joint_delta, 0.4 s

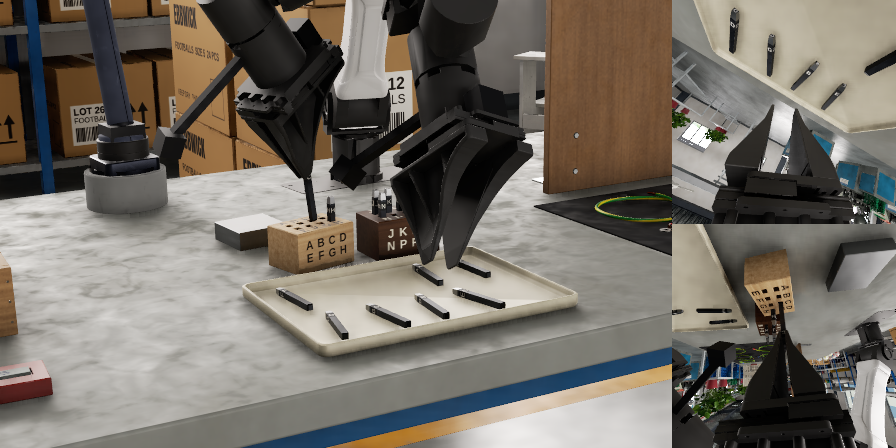R joints 44 25 82 49 62 -48, 350 53 99, -7 58 -81, -99 -14 -2, 5. L joints 22 36 79 26 89 30, 558 68 57, 58 -25 -77, -2 94 -33, 25. Camera 1297 -476 330, -83 50 -26, 52 85 -3

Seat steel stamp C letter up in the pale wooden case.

R500497507487498500495
